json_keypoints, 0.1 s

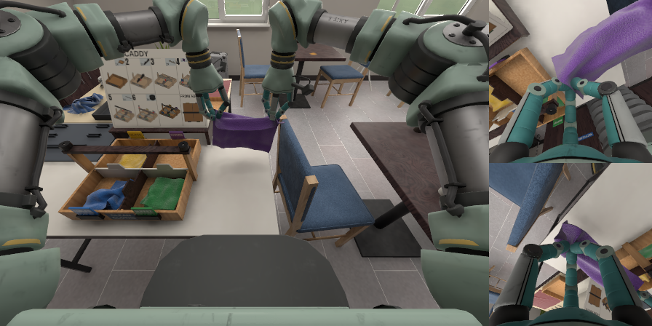R 579 -97 235, 0 0 -100, -22 97 0, 0, tips 0 -10 144, 5 5 143, -5 5 143. L 577 95 238, 0 -11 -99, 1 -99 11, 0, tips 0 9 144, 4 -4 143, -6 -4 143. Base. Head 0 48. Camera 106 0 535, 67 0 -75, 0 -100 0
{"right": {"points": [578.5, -96.0, 355.5, 580.9, -106.4, 235.5, 576.4, -86.6, 235.4], "thumb": [0.0, -10.0, 144.2], "index": [5.3, 4.9, 142.8], "middle": [-4.9, 5.3, 143.1]}, "left": {"points": [577.1, 108.8, 357.1, 577.0, 85.2, 239.1, 576.9, 105.0, 236.8], "thumb": [0.0, 9.5, 144.4], "index": [4.4, -4.5, 142.7], "middle": [-6.3, -3.7, 143.4]}, "base": [0.0, 0.0, 0.000], "head": [0.000, 0.837]}

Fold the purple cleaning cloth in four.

{"right": {"points": [572.2, -97.8, 372.3, 574.7, -111.8, 252.4, 569.7, -84.8, 252.3], "thumb": [0.0, 5.0, 135.6], "index": [-12.7, -7.0, 128.6], "middle": [12.3, -7.2, 129.2]}, "left": {"points": [571.7, 108.6, 372.1, 571.6, 82.1, 254.2, 571.4, 110.6, 251.2], "thumb": [0.0, -7.6, 134.3], "index": [-13.4, 7.4, 128.6], "middle": [12.6, 7.0, 129.1]}, "base": [0.0, 0.2, 0.000]}
